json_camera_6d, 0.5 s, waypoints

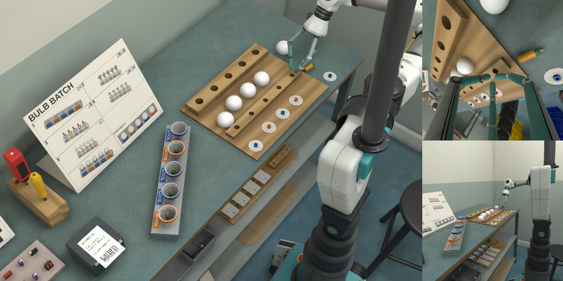R 301 -260 2009, -36 79 49, 88 47 -11, 13, tips 0 -13 200, 11 6 199, -11 7 199. Base. Camera 1488, 0 -61 -79
{"arm": {"position": [0.301, -0.260, 2.009], "rotation": [0.317, -0.391, 0.864, 0.876, 0.470, -0.109], "gripper": 0.013, "thumb": [0.000, -0.013, 0.200], "index": [0.011, 0.006, 0.199], "middle": [-0.011, 0.007, 0.199]}, "base": [0.000, 0.000, 0.000]}

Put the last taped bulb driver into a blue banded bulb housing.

{"arm": {"position": [0.382, -0.307, 2.066], "rotation": [0.211, -0.358, 0.910, 0.880, 0.474, -0.017], "gripper": 0.013, "thumb": [0.000, -0.012, 0.199], "index": [0.011, 0.007, 0.200], "middle": [-0.011, 0.006, 0.199]}, "base": [0.000, 0.000, 0.000]}
